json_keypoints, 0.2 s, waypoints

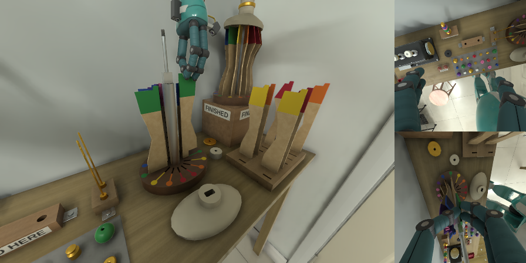R 530 -124 1033, -22 12 -97, -94 -31 17, 0, tips 0 -8 144, 12 7 146, -12 7 146. L 340 322 1127, 1 0 -100, 0 -100 1, 126, tips 0 75 145, 12 -74 147, -12 -74 147. Base. Head -19 27. Camera 194 -30 1054, 84 -29 -45, -32 -95 0
{"right": {"points": [556.3, -138.5, 1149.7, 539.7, -121.1, 1031.7, 521.0, -127.3, 1035.1], "thumb": [0.0, -7.8, 144.4], "index": [11.5, 7.4, 145.5], "middle": [-11.5, 7.1, 145.8]}, "left": {"points": [338.6, 322.7, 1246.6, 340.0, 249.0, 1127.0, 339.7, 395.1, 1126.3], "thumb": [0.0, 75.1, 145.4], "index": [11.5, -74.1, 146.5], "middle": [-11.5, -74.1, 146.5]}, "base": [0.0, 0.0, 0.000], "head": [-0.330, 0.471]}

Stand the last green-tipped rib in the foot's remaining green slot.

{"right": {"points": [557.0, -138.7, 1143.5, 539.7, -121.0, 1025.7, 521.0, -127.3, 1029.2], "thumb": [0.0, 10.7, 133.8], "index": [11.5, -6.5, 138.5], "middle": [-11.5, -7.2, 138.5]}, "left": {"points": [339.9, 321.7, 1246.9, 340.0, 248.6, 1126.9, 339.9, 394.7, 1126.9]}, "base": [0.3, 0.6, 0.000], "head": [-0.329, 0.469]}
